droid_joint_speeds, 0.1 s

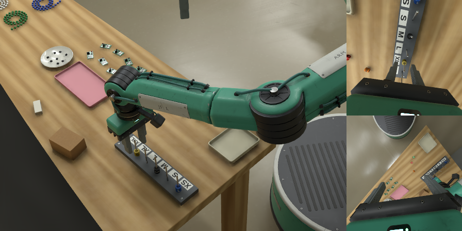R joints 106 13 -88 85 -74 97 -107, 577 27 345, 0 0 -100, 0 100 0, 110. L joints 82 29 -95 65 87 -78 -16, 735 222 59, 0 -1 -100, 79 61 0, 36. Torso joints 596. Camera 640 1118 1104, -1 -68 -73, -99 9 -7

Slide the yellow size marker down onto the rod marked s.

[0.00, 0.00, 0.00, 0.00, 0.00, 0.00, 0.00, 0.00, -0.11, -0.05, 0.00, -0.11, -0.04, 0.08, -0.08, 0.67, 0.001]
